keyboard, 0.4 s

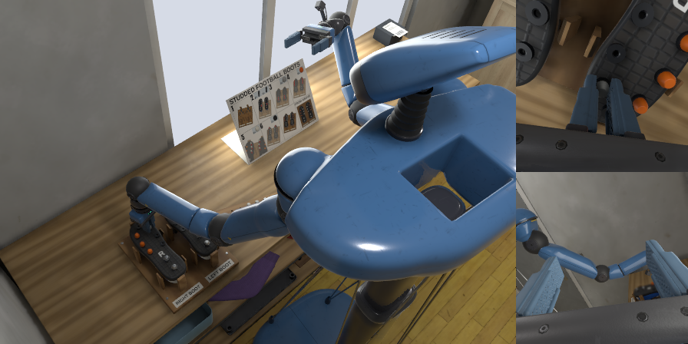R 172 943 1242, -64 -13 -76, -76 24 60, 94. L -326 1457 886, 1 100 0, -53 0 -85, 15. Base. Camera 2388, 3 79 61, 100 -4 0

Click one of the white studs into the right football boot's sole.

L> z15
